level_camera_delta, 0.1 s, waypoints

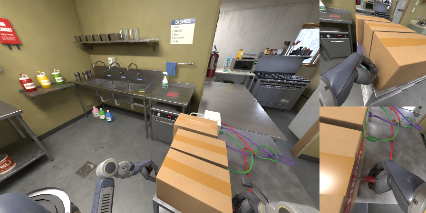R 301 575 173, -46 89 -2, 62 34 71, 15, tips 14 33 124, 24 62 125, 6 64 125, -10 43 56, -22 42 51. L -17 556 283, 64 71 -30, -42 0 -91, 3, tips 15 -38 125, 23 -56 126, 6 -56 126, -10 -40 66, -21 -39 60. Base. Camera 639, 0 49 87, 100 0 0

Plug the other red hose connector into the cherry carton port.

R494500501500500500485t507512497i498489496m500492497r501499501l500500500 L498500496500500500501t500500500i500500499m500500500r500500500l500500500 B500500500
